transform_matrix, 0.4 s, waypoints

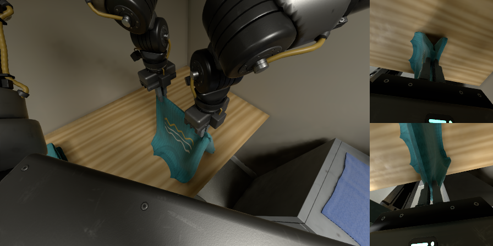R 337 18 1092, 0 0 -100, 83 -55 0, 7. L 449 190 1091, 0 0 -100, 84 -55 0, 7. Base. Head 14 54. Camera 121 18 1429, 56 14 -81, 25 -97 0
right matrix: 0.551 0.834 0.005 0.337 0.834 -0.551 0.003 0.018 0.005 0.003 -1.000 1.092; gripper: 0.007
left matrix: 0.545 0.838 -0.001 0.449 0.838 -0.545 0.004 0.190 0.002 -0.003 -1.000 1.091; gripper: 0.007
base: 0.000 0.000 0.000
head: 0.251 0.950

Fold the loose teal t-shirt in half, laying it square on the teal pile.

right matrix: 0.553 0.833 0.005 0.337 0.833 -0.553 0.002 0.017 0.005 0.003 -1.000 1.132; gripper: 0.005
left matrix: 0.545 0.838 -0.001 0.449 0.838 -0.545 0.003 0.189 0.002 -0.003 -1.000 1.130; gripper: 0.005
base: 0.000 0.000 -0.001
